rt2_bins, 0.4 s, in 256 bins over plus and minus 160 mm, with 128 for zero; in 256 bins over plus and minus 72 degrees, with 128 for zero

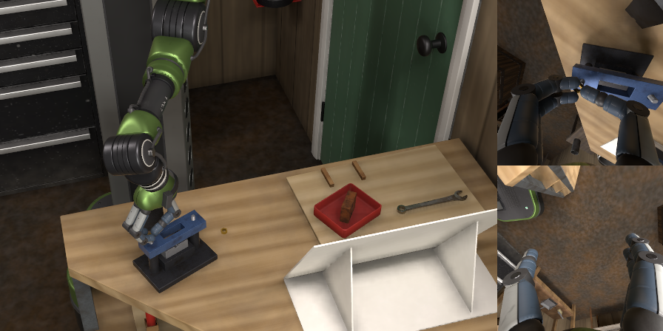R 662 -198 184, 0 0 -100, 100 0 0, 126, tips 0 -75 146, 12 74 147, -12 74 147. L 614 167 115, 15 -14 -98, -71 67 -21, 1, tips 0 9 129, 12 -9 131, -12 -9 130. Base. Camera 1667 448 1285, -74 -6 -67, -8 100 0

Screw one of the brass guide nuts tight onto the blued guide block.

0 128 128 128 128 128 128 0 128 128 128 128 128 128 128 128 128 128 128 126 125 124 128 255 128 128 128 128 128 128 128 128 128 128 128 128
